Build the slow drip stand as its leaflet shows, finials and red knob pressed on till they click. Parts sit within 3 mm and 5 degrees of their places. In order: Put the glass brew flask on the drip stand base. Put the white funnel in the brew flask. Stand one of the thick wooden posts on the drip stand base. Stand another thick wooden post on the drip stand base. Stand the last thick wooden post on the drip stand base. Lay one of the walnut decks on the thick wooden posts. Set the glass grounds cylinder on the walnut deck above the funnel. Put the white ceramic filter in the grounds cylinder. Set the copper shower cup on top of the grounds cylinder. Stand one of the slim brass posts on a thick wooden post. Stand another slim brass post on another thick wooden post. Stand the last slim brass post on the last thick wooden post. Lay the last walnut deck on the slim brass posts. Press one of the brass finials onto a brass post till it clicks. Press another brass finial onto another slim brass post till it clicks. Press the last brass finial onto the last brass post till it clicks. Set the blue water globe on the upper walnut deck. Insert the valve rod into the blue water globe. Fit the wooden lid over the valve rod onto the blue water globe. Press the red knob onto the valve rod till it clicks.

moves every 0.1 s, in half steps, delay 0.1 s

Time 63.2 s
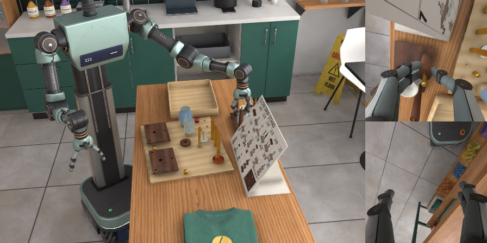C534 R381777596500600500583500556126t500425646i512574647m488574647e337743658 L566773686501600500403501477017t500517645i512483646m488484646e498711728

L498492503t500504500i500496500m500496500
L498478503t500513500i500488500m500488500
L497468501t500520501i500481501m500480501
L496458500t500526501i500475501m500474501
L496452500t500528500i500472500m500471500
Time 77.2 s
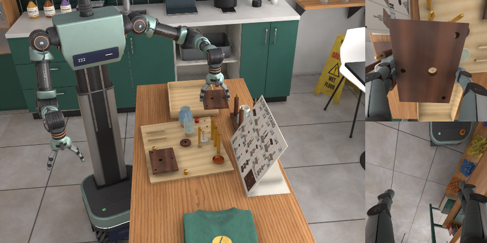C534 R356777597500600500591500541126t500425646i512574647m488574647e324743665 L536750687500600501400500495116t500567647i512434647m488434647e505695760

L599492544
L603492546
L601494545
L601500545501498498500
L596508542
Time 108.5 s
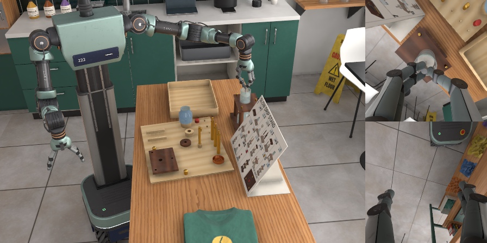C534 R356777597500600500591500541126t500425646i512574647m488574647e324743665 L572744704505600497423505564002t500510645i512491646m488492646e508689757

L495508502
L496508503
L496508503
L497508501
L497508501
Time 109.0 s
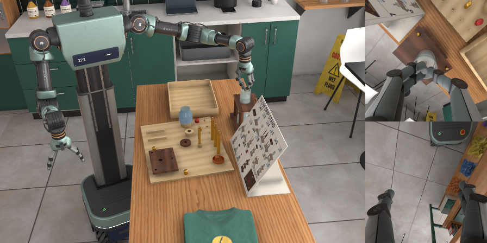C534 R356777597500600500591500541126t500425646i512574647m488574647e324743665 L572747704505600497423505564002t500510645i512491646m488492646e508691756

L497508501
L496506503
L496504503
hold
hold
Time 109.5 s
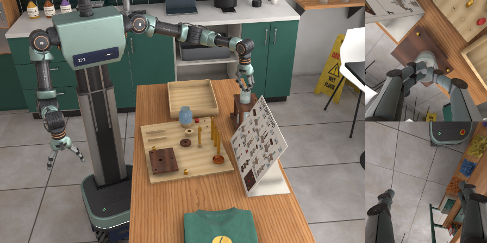C534 R356777597500600500591500541126t500425646i512574647m488574647e324743665 L572749704505600497423505564002t500510645i512491646m488492646e508692756

hold
L495498502t500495498
Lt500499499i500501499m500501499
Lt500504500i500496500m500496500
L497496501t500505500i500494500m500494500
L497494501t500506501i500494501m500494500
L496492503t500506501i500494501m500494500
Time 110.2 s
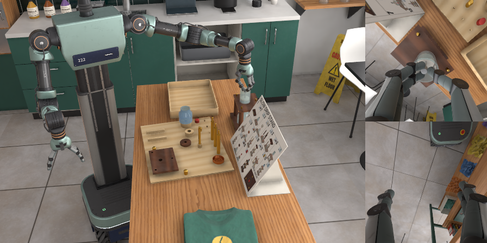C534 R356777597500600500591500541126t500425646i512574647m488574647e324743665 L572749704505600497423505564006t500511644i512489646m488489646e508692756

L496486503t500506502i500494502m500495501
L496482503t500506502m500496501
L496480503m500499501
L496480503i500499500m500501500
L497484501t500499500i500502500
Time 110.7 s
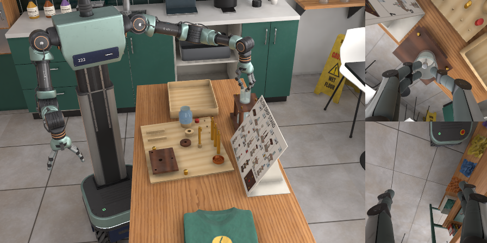C534 R356777597500600500591500541126t500425646i512574647m488574647e324743665 L572745704505600497423505564018t500518646i512483647m488484647e508690757

L497492501t500498500
Lm500501500
Lt500498499i500501499
L496494500t500503499i500496499m500497500
L487482490t500512500i500488500m500488500
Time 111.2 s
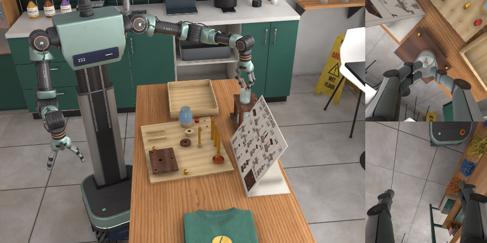C534 R356777597500600500591500541126t500425646i512574647m488574647e324743665 L572744704505600497423505564014t500516646i512485647m488485647e508690757

L476470477t500520500i500480500m500480500
L457466453500498500500t500525500i500474500m500474500
L441472433t500525500i500474500m500474500
L431488418501498503500
L431502415
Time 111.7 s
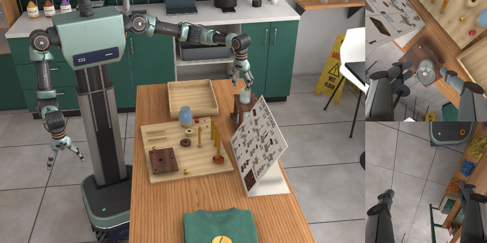C534 R356777597500600500591500541126t500425646i512574647m488574647e324743665 L564738694505600497423505563064t500541646i512460647m488460647e508692754

L429516414501498503500
L430526417502496501500
L430532417
L430532417500498500500
L428532416499498502500
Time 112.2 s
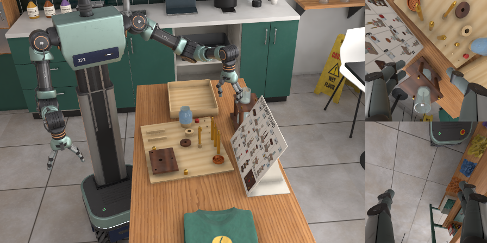C534 R356777597500600500591500541126t500425646i512574647m488574647e324743665 L544744669503600499421503561083t500551646i512450647m488451647e499712731

L428532416499498502500
L430534417500498500500
L432538421500498500500
L435548424500496500500
L441558430
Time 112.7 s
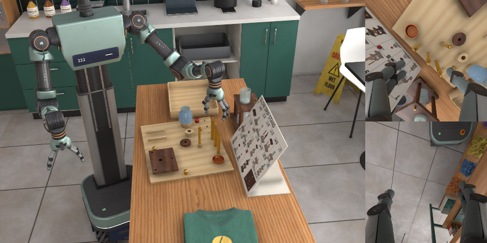C534 R356777597500600500591500541126t500425646i512574647m488574647e324743665 L526755647502600499419502559083t500551646i512450647m488450647e484723710

L446574437499498502500
L454582447
L463588456501498503500
L468588464
L475570475
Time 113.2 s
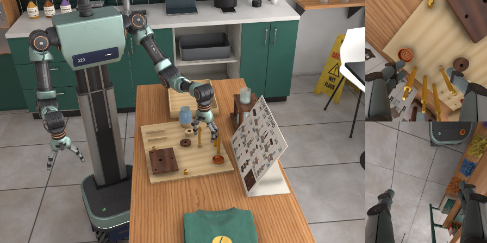C534 R356777597500600500591500541126t500425646i512574647m488574647e324743665 L515774632500600500418500558084t500551646i512450647m488450647e474726700

L482552483500500500500
L492524493
hold
L498498503
hold
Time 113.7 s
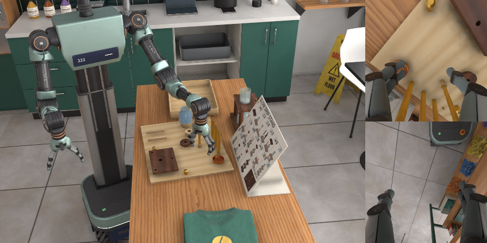C534 R356777597500600500591500541126t500425646i512574647m488574647e324743665 L511786628500600500418499557084t500551646i512450647m488450647e470725696

hold
L499498502
B504499503
B514495513
B529490525
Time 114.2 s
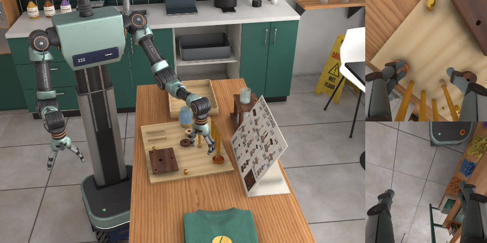C534 R358777595500600500591500542126t500425646i512574647m488574647e325743662 L512785629500600500417500556084t500551646i512450647m488450647e470725695

B541485536
B549483542
B548483541
B543485537
B531489528
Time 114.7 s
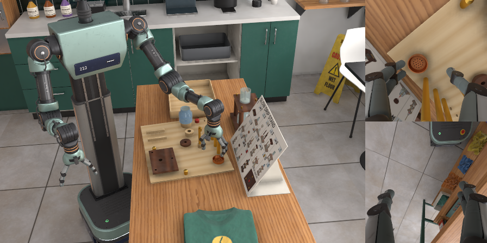C534 R378778570500600501585500553126t500425646i512574647m488574647e335743637 L527786623500600501411499545084t500551646i512450647m488450647e476725687

B515495514
hold
hold
hold
hold
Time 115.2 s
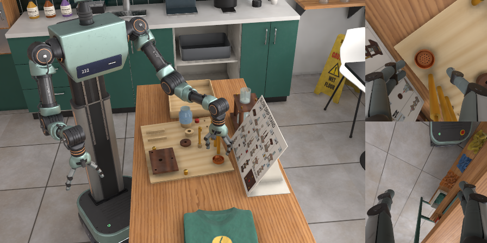C534 R384777566500600500583500557126t500425646i512574647m488574647e340743627 L531785625500600500409500542084t500551646i512450647m488450647e478726684

hold
hold
hold
hold
hold
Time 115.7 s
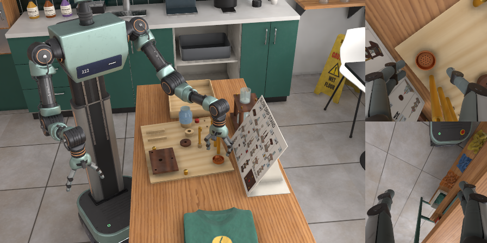C534 R385777565500600500583500556126t500425646i512574647m488574647e340743627 L531786624500600500409500542084t500551646i512450647m488450647e478726684

hold
L486480501
L472458500
L465444501
L469438501
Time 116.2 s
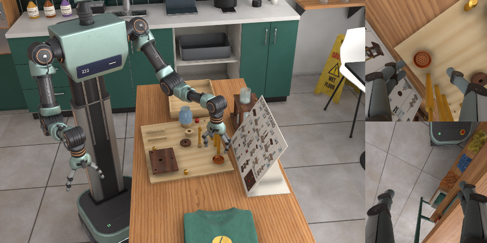C534 R385777565500600500583500556126t500425646i512574647m488574647e340743627 L528780624500600500409500542084t500551646i512450647m488450647e477727685

L497452498
L522476494
L530510496500498500500
L523544499
L513572501
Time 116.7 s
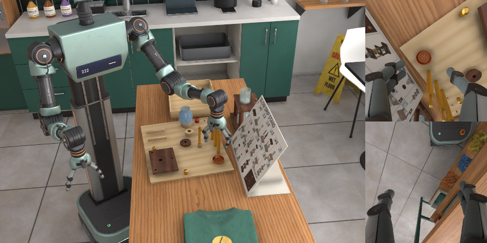C534 R385777565500600500583500556126t500425646i512574647m488574647e340743627 L530775623500600500409500541084t500551646i512450647m488450647e478726683

L506584501
L499574502
L496552503
L497526501
hold
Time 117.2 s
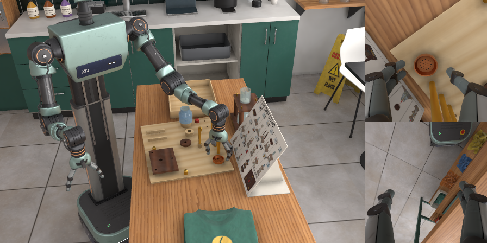C534 R385777565500600500583500556126t500425646i512574647m488574647e340743627 L531793623500600500409500541084t500551646i512450647m488450647e478725682

hold
hold
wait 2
L501498503
hold
L502498501
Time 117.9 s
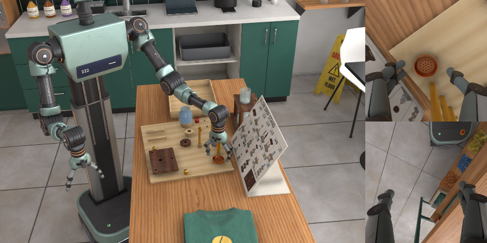C534 R385777565500600500583500556126t500425646i512574647m488574647e340743627 L531794623500600500409500541084t500551646i512450647m488450647e478725682

hold
hold
hold
L497510505t500490500i500507500m500508500
L497520505t500486500i500511500m500511500
L496522503i500511500m500511500
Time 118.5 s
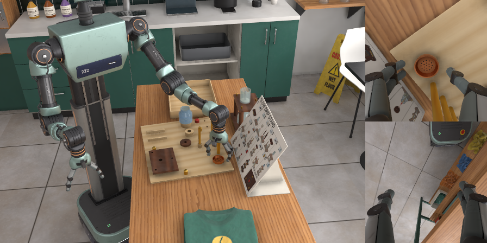C534 R385777565500600500583500556126t500425646i512574647m488574647e340743627 L531795623500600500409500541077t500547646i512453647m488453647e478724681

L497516501500502500500t500494500i500511500m500512500
Lt500496500i500511500m500511500
L498502503t500496500i500505500m500505500
Lt500495500i500505500m500505500
Lt500496499i500502499m500503499
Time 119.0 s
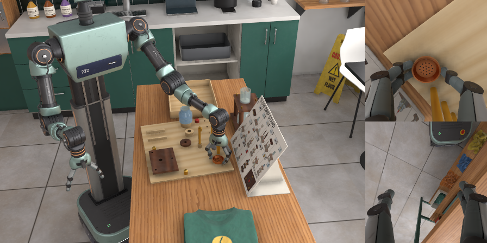C534 R385777565500600500583500556126t500425646i512574647m488574647e340743627 L531799623500600500409500542053t500536646i512466647m488466647e478724681

L499498502t500490497i500507498m500508498
Lt500484496i500512497m500513497
Lt500483496i500513497m500513497
Lt500483496i500513497m500514497
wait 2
Li500513498
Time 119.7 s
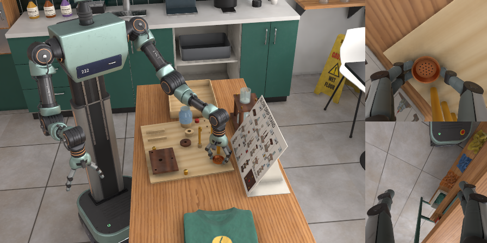C534 R385777565500600500583500556126t500425646i512574647m488574647e340743627 L531799623500600500409500542051t500535645i512468646m488468646e478724680

hold
hold
L498478503
L498454503
L503426504
L508408507500498500500
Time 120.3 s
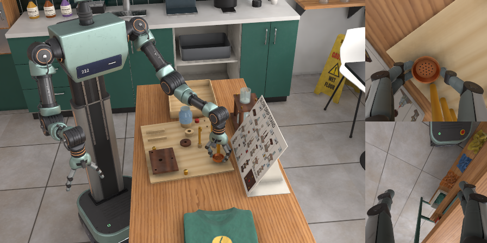C534 R385777565500600500583500556126t500425646i512574647m488574647e340743627 L531794623500600500409500542051t500535645i512468646m488468646e478725682

L516396512
L524398518502498501500
L536400529502496501500
L545410542
L550420558499494502500
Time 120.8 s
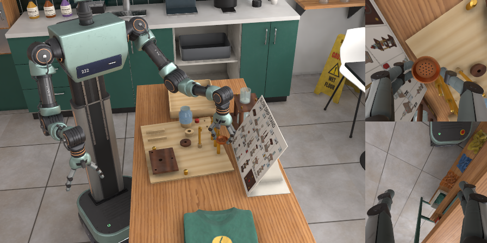C534 R385777565500600500583500556126t500425646i512574647m488574647e340743627 L537769627500600500408500540051t500535645i512468646m488468646e484722685

L550430570500492500500
L545440583500492500500
L540450589498492499500
L537456597498492499500
L537460598500492500500
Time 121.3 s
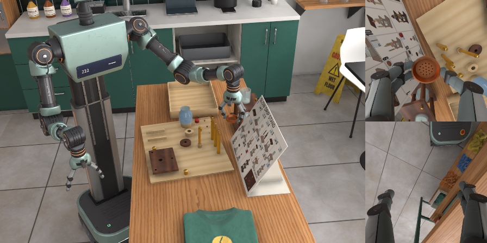C534 R385777565500600500583500556126t500425646i512574647m488574647e340743627 L551751648501600499406501533051t500535645i512468646m488468646e497716704

L537458598500490500500
L535456593500490500500
L535454593500490500500
L535452593500490500500
L534454595502490501500
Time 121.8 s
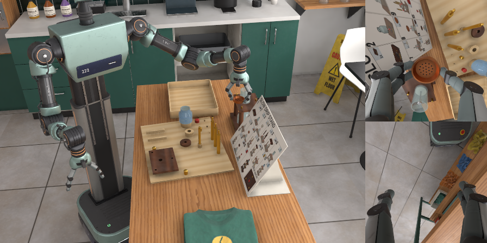C534 R385777565500600500583500556126t500425646i512574647m488574647e340743627 L561740673501600499403501525051t500535645i512468646m488468646e505706726

L534460599502490501500
L532480598500492500500
L531502596500492500500
L525520578
L515532554500496500500
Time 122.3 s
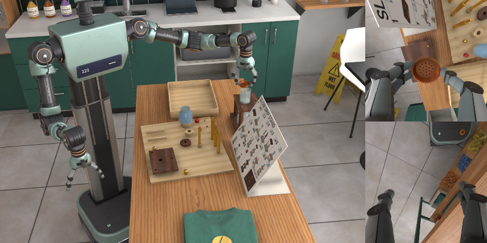C534 R385777565500600500583500556126t500425646i512574647m488574647e340743627 L571735699500600500401500517051t500535645i512468646m488468646e507692745

L506534526
L500528509
L496520500
L496512500
hold
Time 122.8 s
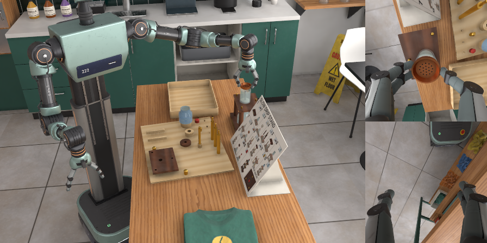C534 R385777565500600500583500556126t500425646i512574647m488574647e340743626 L573743703500600500401500516051t500535645i512468646m488468646e506693746

L496500503
hold
hold
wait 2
L495496502
L493496501
